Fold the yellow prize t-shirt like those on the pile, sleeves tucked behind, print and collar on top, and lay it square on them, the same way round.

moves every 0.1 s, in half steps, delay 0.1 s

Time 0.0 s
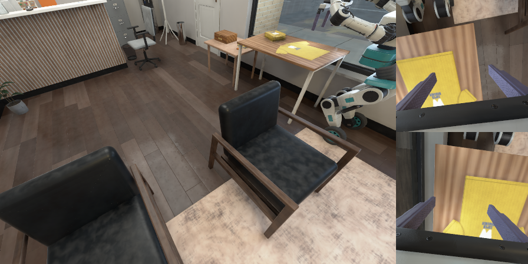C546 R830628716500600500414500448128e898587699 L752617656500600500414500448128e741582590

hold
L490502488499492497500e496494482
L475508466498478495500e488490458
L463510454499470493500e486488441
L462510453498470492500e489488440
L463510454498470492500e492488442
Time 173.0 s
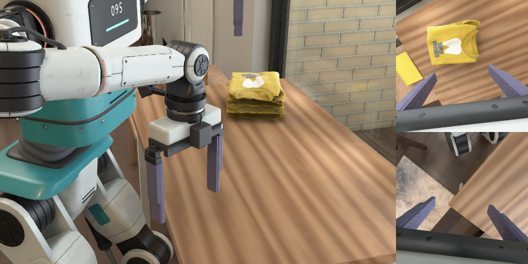C524 R497620444500600500569500572128e448540389 L531586632501600500496500400128e463547651

done
